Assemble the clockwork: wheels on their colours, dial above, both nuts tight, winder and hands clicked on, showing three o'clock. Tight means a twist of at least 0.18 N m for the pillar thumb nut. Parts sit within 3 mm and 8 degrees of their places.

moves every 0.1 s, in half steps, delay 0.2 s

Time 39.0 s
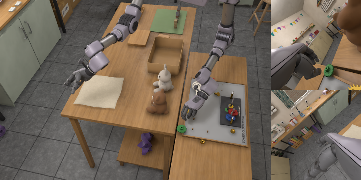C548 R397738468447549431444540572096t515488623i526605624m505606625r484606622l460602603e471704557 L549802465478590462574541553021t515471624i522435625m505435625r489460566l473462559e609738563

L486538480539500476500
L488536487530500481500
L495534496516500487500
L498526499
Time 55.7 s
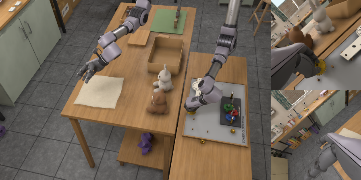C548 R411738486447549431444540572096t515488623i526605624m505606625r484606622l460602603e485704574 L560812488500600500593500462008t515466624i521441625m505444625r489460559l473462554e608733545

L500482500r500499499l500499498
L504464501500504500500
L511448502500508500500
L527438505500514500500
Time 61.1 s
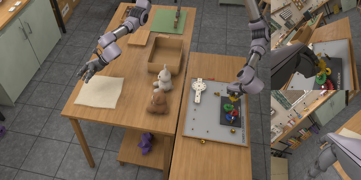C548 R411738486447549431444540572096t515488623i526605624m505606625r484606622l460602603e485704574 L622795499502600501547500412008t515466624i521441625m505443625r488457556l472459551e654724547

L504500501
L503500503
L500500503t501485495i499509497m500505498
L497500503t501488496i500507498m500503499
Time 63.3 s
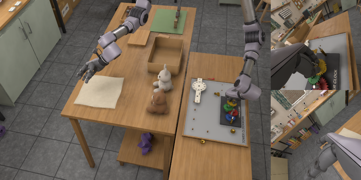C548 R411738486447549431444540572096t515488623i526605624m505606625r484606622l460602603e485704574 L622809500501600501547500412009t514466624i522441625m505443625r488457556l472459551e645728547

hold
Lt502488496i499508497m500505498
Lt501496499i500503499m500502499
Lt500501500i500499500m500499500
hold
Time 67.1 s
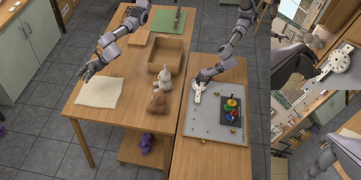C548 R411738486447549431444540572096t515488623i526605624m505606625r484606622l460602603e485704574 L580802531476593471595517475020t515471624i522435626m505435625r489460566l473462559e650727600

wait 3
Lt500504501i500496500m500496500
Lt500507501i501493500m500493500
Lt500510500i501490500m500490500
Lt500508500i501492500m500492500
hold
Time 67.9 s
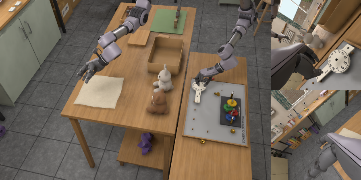C548 R411738486447549431444540572096t515488623i526605624m505606625r484606622l460602603e485704574 L580802531476593472595517475030t515476625i523430626m505430625r489460566l473462559e650727600

hold
hold
hold
L497506497504498495500
L491516489512498489500
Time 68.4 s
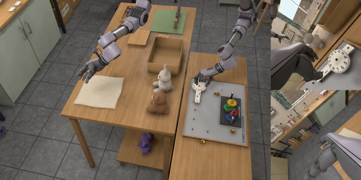C548 R411738486447549431444540572096t515488623i526605624m505606625r484606622l460602603e485704574 L580802531476593472595517475043t515482625i523424626m505424625r489460566l473462559e650727600

L483524486519500484500
L483528483521500481500
L485530487521500481500
L488530490521500481500
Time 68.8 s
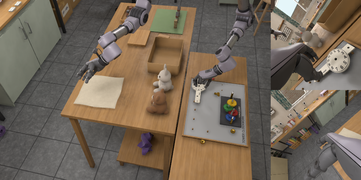C548 R411738486447549431444540572096t515488623i526605624m505606625r484606622l460602603e485704574 L579805529482596479596513477043t515482625i523424626m505424625r489460566l473462559e644730597

L491532492520500483500
L492532493516500485500
L495530496512500489500
L498526499
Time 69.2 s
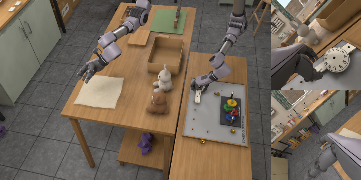C548 R411738486447549431444540572096t515488623i526605624m505606625r484606622l460602603e485704574 L577812527495600495597504478043t515482625i523424626m505424625r489460566l473462559e633735589

L501520498
L502514501
L500508500
hold
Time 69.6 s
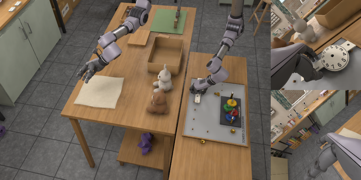C548 R411738486447549431444540572096t515488623i526605624m505606625r484606622l460602603e485704574 L576818527500600500598500478043t515482625i523424626m505424625r489460566l473462559e629736585

hold
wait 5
Lt500494500i500504500m500504500
Lt500491500i499508500m500507500
Lt500488500i499510500m500510500
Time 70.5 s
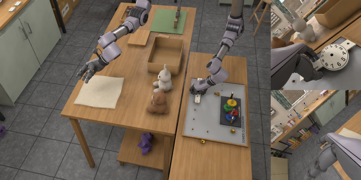C548 R411738486447549431444540572096t515488623i526605624m505606625r484606622l460602603e485704574 L576819527500600500598500478043t515482625i523424626m505424625r489460566l473462559e629736585

Lt500494500i499506500m500505500
Lt500500499i500502500
Lt501486496i499507498m500505498r500500499l500500499
Lt503473491i499514496m500511495r500500497l500500497
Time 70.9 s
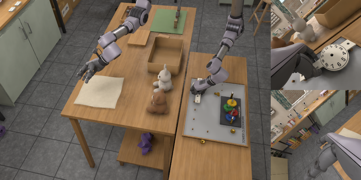C548 R411738486447549431444540572096t515488623i526605624m505606625r484606622l460602603e485704574 L576819527500600500598500478027t515474625i522432626m505432626r489460566l473462559e629736585

Lt504464485i499518494m500516493
Li499518494r500500497l500500498
Li498519493m500517493r500500497l500500498
Ll500500498
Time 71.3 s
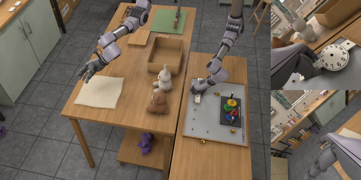C548 R411738486447549431444540572096t515488623i526605624m505606625r484606622l460602603e485704574 L576819527500600500598500478024t514472624i522433626m505432625r489460563l473462557e629736585

Lr500500497l500500498
hold
L500488500r500499497l500499498
L500468500
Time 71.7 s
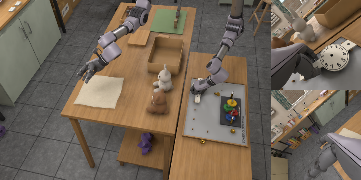C548 R411738486447549431444540572096t515488623i526605624m505606625r484606622l460602603e485704574 L576819527500600500598500478024t514471624i522433625m505432625r489460560l473462554e629736585

L505448494
L517434483t506466486r500499499l500499498
L534428466501500498500
L551436447503500500500
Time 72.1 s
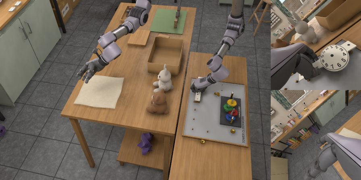C548 R411738486447549431444540572096t515488623i526605624m505606625r484606622l460602603e485704574 L577812527500600500598500478024t514471624i522433625m505432625r488459557l473461553e631736586

L563446433503500500500r500499499l500499500
L568458427504500498500
L571468424
L574476421504500501500
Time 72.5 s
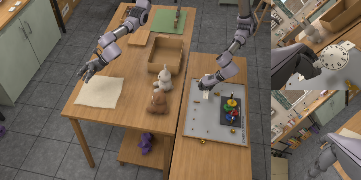C548 R411738486447549431444540572096t515488623i526605624m505606625r484606622l460602603e485704574 L587799517500600501598500478024t515472624i522433625m505433625r488458556l472460551e647732577

L577484424
L574490424503500500500
L571498427
L562506435
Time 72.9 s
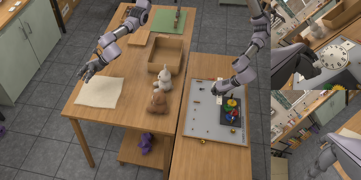C548 R411738486447549431444540572096t515488623i526605624m505606625r484606622l460602603e485704574 L605793498500600504598500478024t515472624i522433625m505433625r488457556l472460551e664720554

L548516451501500498500
L530524468
L516526485
L505520497
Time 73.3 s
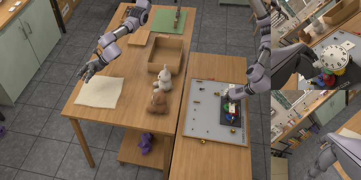C548 R411738486447549431444540572096t515488623i526605624m505606625r484606622l460602603e485704574 L618795486501600505598500478024t515472624i522433625m505433625r488457556l472460551e663717545

L501514498
hold
hold
hold
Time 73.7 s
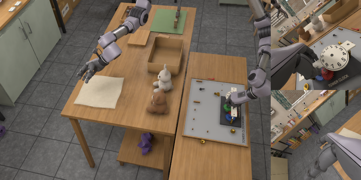C548 R411738486447549431444540572096t515488623i526605624m505606625r484606622l460602603e485704574 L619799485501600505598500478024t515472624i522433625m505433625r488457556l472460551e661719545

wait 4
L500502500
L500508500
L500510500500500503500
L500510500
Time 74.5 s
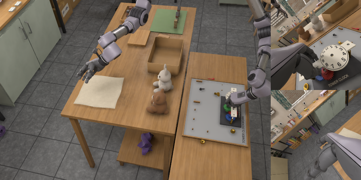C548 R411738486447549431444540572096t515488623i526605624m505606625r484606622l460602603e485704574 L619799485501600505598500478024t515472624i522433625m505433625r488457556l472460551e661719545

L500510500
L500512500
L500512500
L500512500
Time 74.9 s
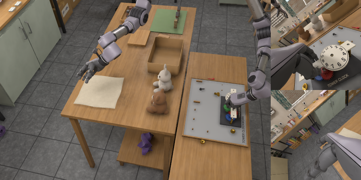C548 R411738486447549431444540572096t515488623i526605624m505606625r484606622l460602603e485704574 L619801485500600505598501478024t515472624i522433625m505433625r488457556l472460551e659720545

L499510502
L500510500
L501510498
L500512500
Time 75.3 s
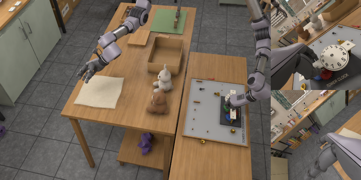C548 R411738486447549431444540572096t515488623i526605624m505606625r484606622l460602603e485704574 L619804485500600505597501478024t515472624i522433625m505433625r488457556l472460551e657721544

L499512502
hold
hold
L501500498
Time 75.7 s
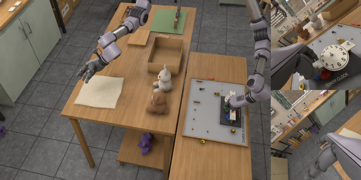C548 R411738486447549431444540572096t515488623i526605624m505606625r484606622l460602603e485704574 L619807485500600505598501478024t515472624i522433625m505433625r488457556l472460551e655722544

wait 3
Lt503478493i499512497m500510497
Lt500496499i500502499m500502499
Lt500501500i500499500m500499500
hold
Lt500500499i500499500m500499500
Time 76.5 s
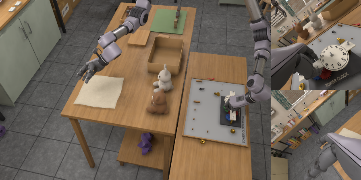C548 R411738486447549431444540572096t515488623i526605624m505606625r484606622l460602603e485704574 L619807485500600505598501478026t515473624i522432625m505432625r488457556l472460551e655722544

Lt500500499m500499500
Lt500503500i500496500m500496500
Lt500509500i501494500m500493500r500502504l500501503
Lt500507500r500503506l500501504
